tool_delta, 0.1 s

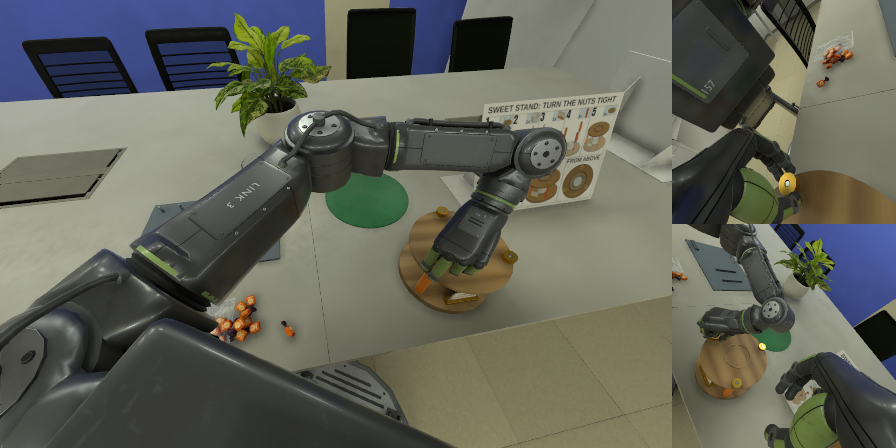R 436 163 191, 1 100 -3, -63 2 77, 36, tips 15 21 125, 23 72 125, 6 73 125, -10 40 66, -22 39 60. L 191 377 212, 1 100 -3, 68 1 73, 19, tips 17 -30 124, 24 -64 126, 7 -64 125, -10 -43 56, -22 -41 51. Base. Head 20 50. Camera 507, 0 77 64, 100 0 0

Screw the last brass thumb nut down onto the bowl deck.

R500501500500500500501t500500500i500500500m500500500r500500499l500500500 L499501500500500501485t499489497i497511497m500505498r500501500l500500500 B500500500
